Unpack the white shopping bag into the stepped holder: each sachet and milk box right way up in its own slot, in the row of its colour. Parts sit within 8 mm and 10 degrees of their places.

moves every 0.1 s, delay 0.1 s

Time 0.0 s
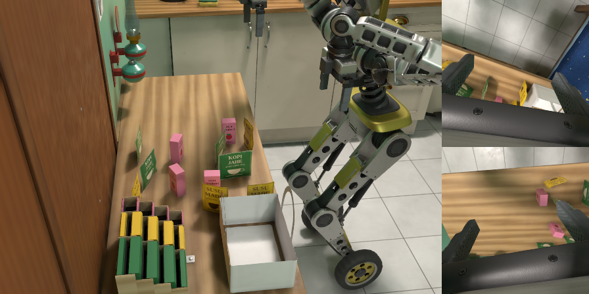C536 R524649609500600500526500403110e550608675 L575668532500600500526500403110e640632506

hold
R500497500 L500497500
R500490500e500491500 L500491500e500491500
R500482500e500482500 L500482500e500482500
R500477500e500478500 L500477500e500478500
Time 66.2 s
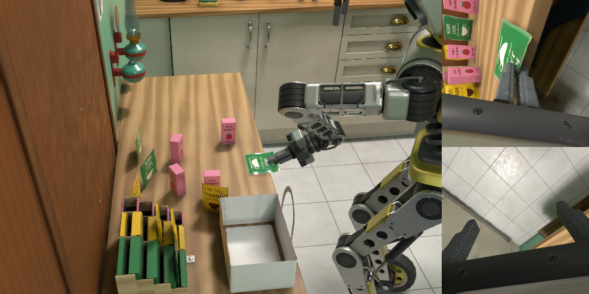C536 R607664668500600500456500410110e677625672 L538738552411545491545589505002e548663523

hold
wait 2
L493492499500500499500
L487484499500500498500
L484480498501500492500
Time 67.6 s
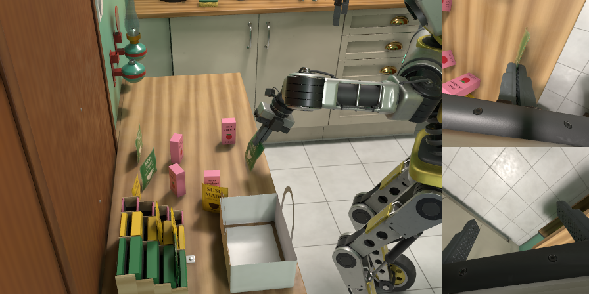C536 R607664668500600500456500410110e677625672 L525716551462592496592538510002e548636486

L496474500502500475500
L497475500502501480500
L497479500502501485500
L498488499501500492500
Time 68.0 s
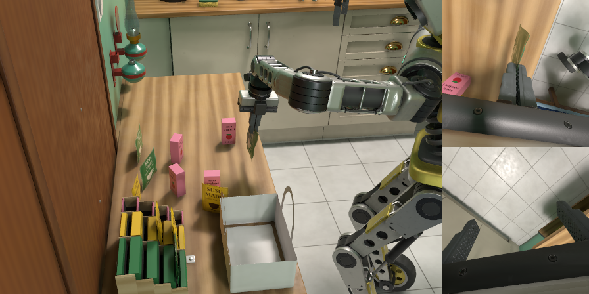C536 R607664668500600500456500410110e677625672 L523705551495600500599505511002e549635484

L500496500500500497500
hold
hold
hold
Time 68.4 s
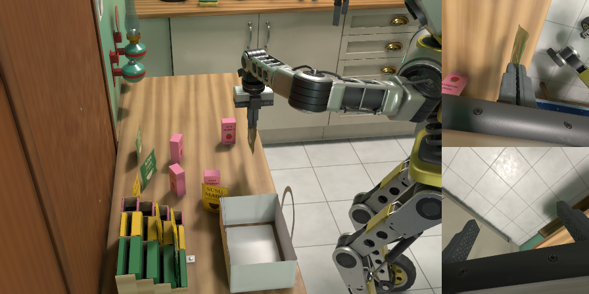C536 R607664668500600500456500410110e677625672 L523703551500600501599499511002e549635484

hold
hold
hold
hold
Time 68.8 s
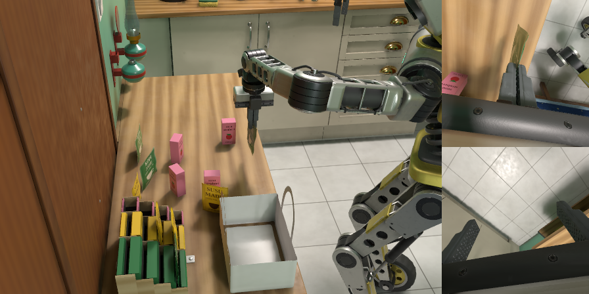C536 R607664668500600500456500410110e677625672 L523703550500600500599500511002e549635484

L500491500
L500481500
L500476500
L500478500
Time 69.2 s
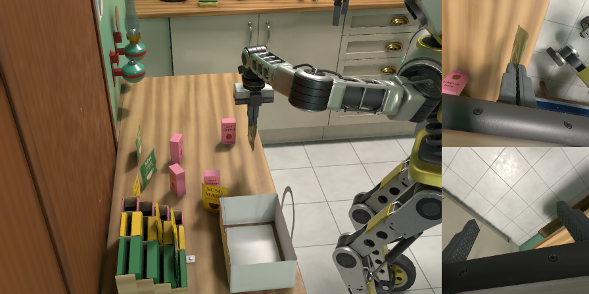C536 R607664668500600500456500410110e677625672 L523697550500600500599500511002e549632484

L500488500
hold
L500500500
hold
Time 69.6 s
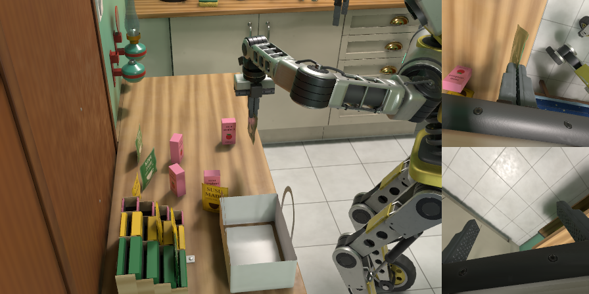C536 R607664668500600500456500410110e677625672 L523693550500600500599500511002e550631484

hold
B506500503
B517500508
B529500513
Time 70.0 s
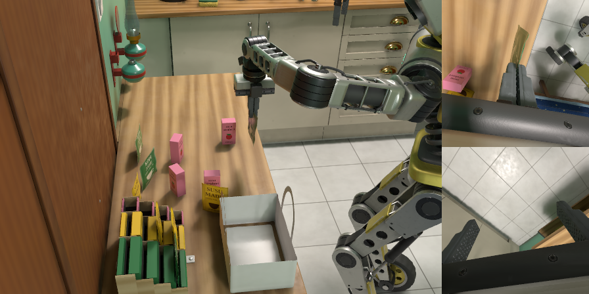C536 R605664668500600500457500410110e673625674 L522692550500600501599500511002e548631484

B539501517
B548501522
L499500499 B555501525
B560501527
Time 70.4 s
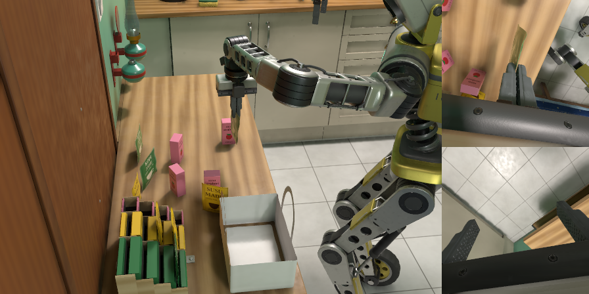C536 R581664673500600500462500407110e646625683 L505693550500600501599500517002e533631485

B563502529
R499500499 B563502530
R499500499 B561502528
B558502526
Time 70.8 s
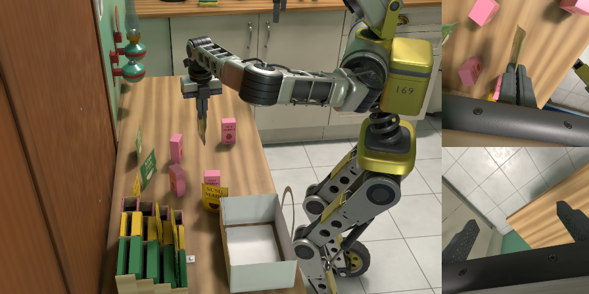C536 R544664677500600500471500404110e608624693 L479693548500600501597499526002e514631486

B552501524
B544501521
B534500516
R502499500 L501499500 B524500511
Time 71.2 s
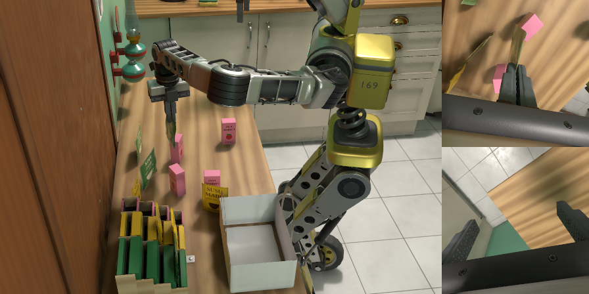C536 R515664677500600500478500403110e580624698 L459693544501600501595499532002e499631485

B512500506
hold
hold
hold
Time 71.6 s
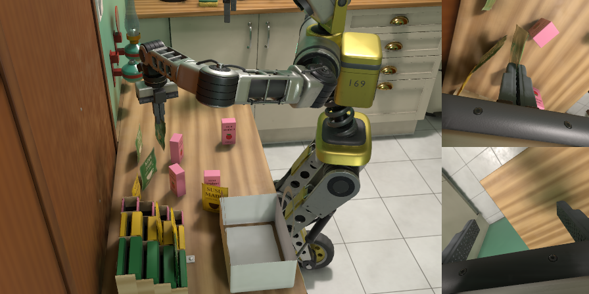C536 R509664677500600500479500402110e576625698 L455693543500600501594499534002e497631485

hold
hold
hold
hold
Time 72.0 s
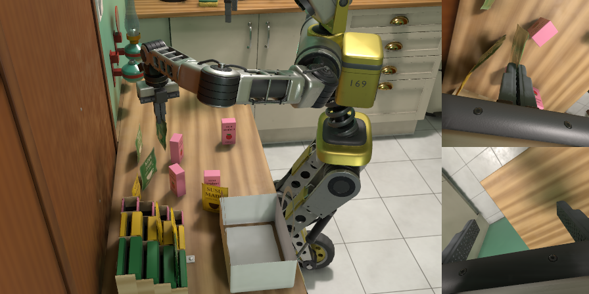C536 R509664677500600500479500402110e576625699 L455693543500600501594499534002e497631485

hold
hold
hold
hold
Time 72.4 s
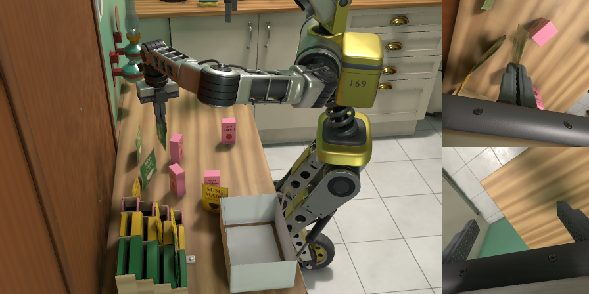C536 R509664677500600500479500402110e576625699 L455693543500600501594500534002e497631485

hold
hold
hold
hold
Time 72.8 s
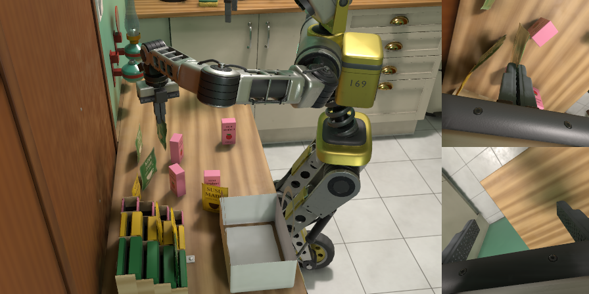C536 R509664677500600500479500402110e576625699 L455693543500600501594500534002e497631485

L501496488
L501492473500501500500
L502489458501502499500
L503487447501503499500
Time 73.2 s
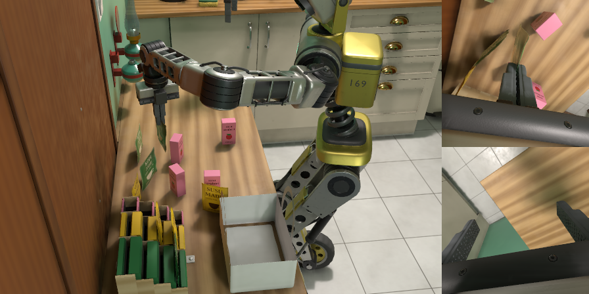C536 R509664677500600500479500402110e576625699 L456690535501600501594499533002e502632477

L504486440500504499500
L504487438500505499500
L504489437501505499500e528508473
L505491437501505499500e528508476
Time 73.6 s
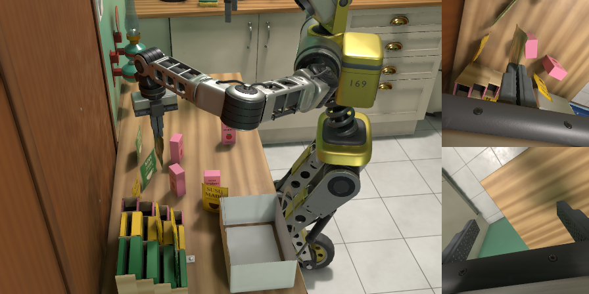C536 R509664677500600500479500402110e576625699 L457685509502600502596498527002e515636463

L506494437500505498500
L506497437500505498500
L506498437500505499500
L506499436500505499500
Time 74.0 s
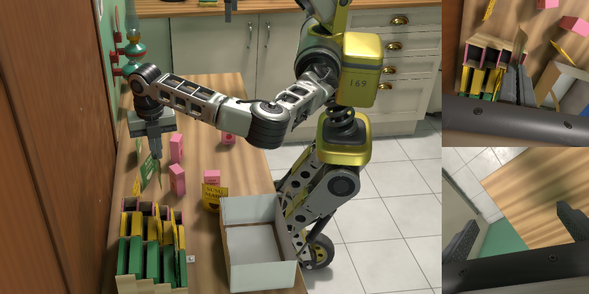C536 R509664677500600500479500402110e576624699 L460682480504600504598495520002e526641455

L506500436500505499500
L507500437500504499500
L507500439500504499500
L506500442500503499500
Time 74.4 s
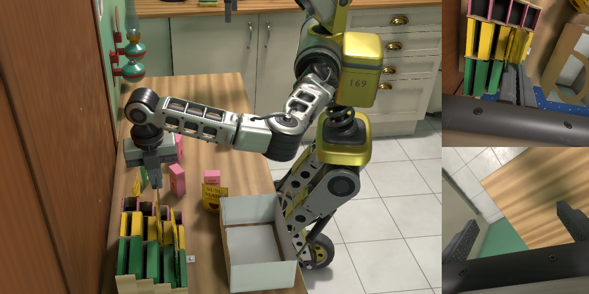C536 R509664677500600500479500402110e576624699 L463682452506600505599494513002e530644452

L504500453499502499500
L502500467
L500499483
hold
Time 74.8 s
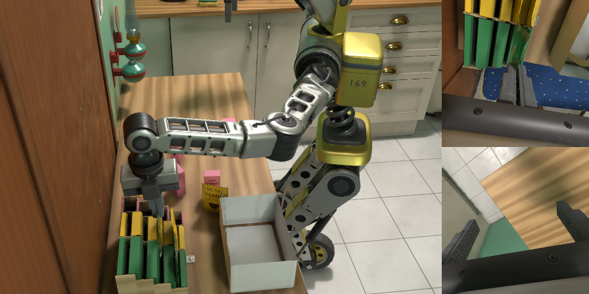C536 R509664677500600500479500402110e576624699 L465682434507600505599493511002e528643453

hold
hold
hold
hold
